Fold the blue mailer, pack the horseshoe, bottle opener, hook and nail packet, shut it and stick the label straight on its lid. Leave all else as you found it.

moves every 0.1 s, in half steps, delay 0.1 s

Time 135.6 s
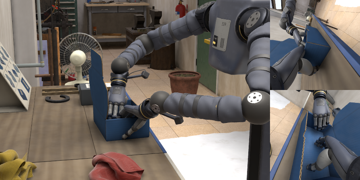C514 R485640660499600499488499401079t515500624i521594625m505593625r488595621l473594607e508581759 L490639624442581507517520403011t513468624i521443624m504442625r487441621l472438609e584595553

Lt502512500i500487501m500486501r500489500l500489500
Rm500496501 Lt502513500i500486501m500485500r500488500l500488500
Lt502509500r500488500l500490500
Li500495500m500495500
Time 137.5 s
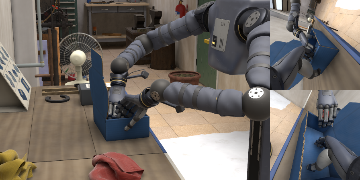C514 R485640660500600499489499401079t515500624i521594625m505593625r488595621l473594607e508581759 L492628624446583509517521404041t515481624i521426625m504425625r487424622l472423609e584591550

Rt496509501 L504462495526500474500
R497534507503498498500 L504466488528498477500
Rm499502502 L504478473530498483500
L501490458532496491500
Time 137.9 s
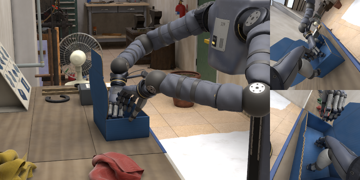C514 R485640660500600499489499401078t515500624i521594625m504593625r488595621l473594607e508581759 L495619623462589524522534409041t515481624i521426625m504425625r487424622l472423609e583588549

L498500449536496496500e539510498
L496506443536494500500
Rt496508500m499503502 L497508440537494502500
L498508442537494502500
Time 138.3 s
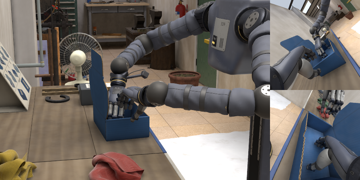C514 R485640660499600499489499401078t515500625i521594625m504593625r488595621l473594607e508581759 L496617614464582545526555421041t515481624i521426625m504425625r487424622l472423609e591590548

L496508443537494502500
Rm499504502 L492508443534494501500
Rt497507501 L480508448530494502500
L463506455524496501500
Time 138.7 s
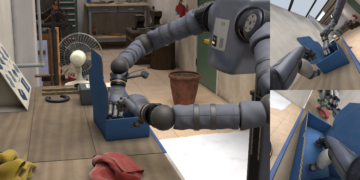C514 R485640660499600499489499401078t515500624i521594625m504593625r488595621l473594607e508581760 L496617602460566563528575440041t515481624i521426625m504425625r487424622l472423609e596597552

L431504464516498499500e434524531
Rm499505501 L407500475
L414500504
L439502528
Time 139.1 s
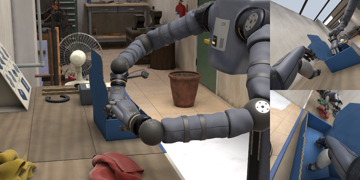C514 R485640660499600499490499401078t515500625i521594625m504593626r488595621l473594607e508581760 L484617595458557571529582451041t515481624i521426625m504425625r487424622l472423609e584602559

Rm499506501 L472504542
L499504542499502498500
Rt497506500 L526506536498506497500
L542506528496510498500i501499500
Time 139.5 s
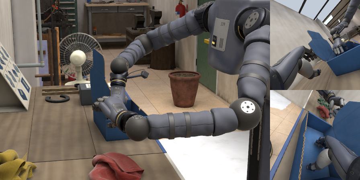C514 R485640660500600499490499401078t515500625i521594625m504593625r488595621l473594607e508581759 L478616603459558571529581450041t515481624i521426625m504425625r487424622l472423609e578603562

Rm498506502 L542500532492512495500e530490480
Rm498507502 L532488541488512493500
L518474546482504490500
L506466546478496488500
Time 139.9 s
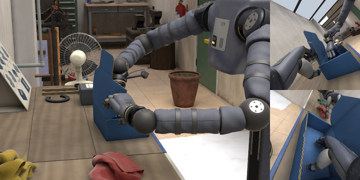C514 R485640660499600499490499401079t515500624i521594625m504593625r488595621l473594607e508581760 L487616610466563570527578443040t515481624i520427625m504425625r487424622l472423609e584601559

L497468543481484489500i501496501
Rm498508501 L492478539485474491500
Rt497506500 L491490537490468492500i501496501
L491498534495468496500i500499500
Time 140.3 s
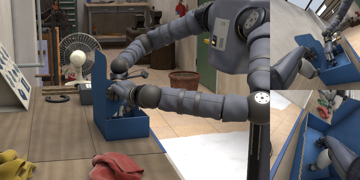C514 R485640660499600499490499401078t515500624i521594625m504593625r488595621l473594607e508581760 L488609618465575556540566436040t515481624i522425626m504428625r487424622l472423609e586594552

Rm499509501 L493500522499480498500i499501500m500495501e506478484
Rt498505501 L492502505500494500500e500490493
L491506487500512500500m500495501e493506504
L494506476500526500500e487516513
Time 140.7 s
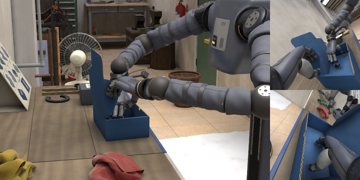C514 R485640660499600499490499401078t515501624i521594625m504594625r488595621l473594607e508581760 L488608623458577549550564442040t515481624i521425626m504427625r487424622l472423609e588590549

L494506468504530502500m500496500
L493508464510526505500m500497500
Rt497504501 L491510461517522508500
Rt497503501m498509502 L487510458521518510500m500499500
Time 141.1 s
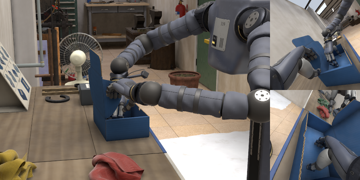C514 R485640660499600499490499401078t515501624i521594625m504594625r488595621l473594607e508581759 L488609618466575556538566436042t515481624i521425626m504424625r487424622l472423609e585594552

L483510459521512510500m500501500
L483510463517506508500m500502500
Rt498503500 L487508477m500502500
Rm498510501 Lm500502500
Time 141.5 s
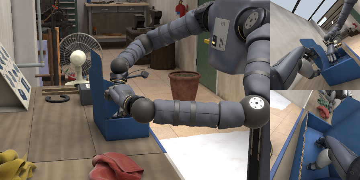C514 R485640660499600499490499401078t515500625i521594625m504593626r488595621l473594607e508581759 L486609610467562571525578443042t515481624i521425626m504423625r487424622l472423609e582600558

Rm498511501
hold
Rt498502499
R496536505
Rm498511500 L492506498
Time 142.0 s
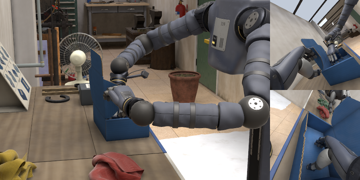C514 R485640660499600499490499401078t515500625i521594625m504593626r488595621l473594607e508581760 L486610609467562572525579444041t515481624i521425626m504425625r487424622l472423609e582600558

Rm498512500 L491506497
hold
Rt498501501
hold
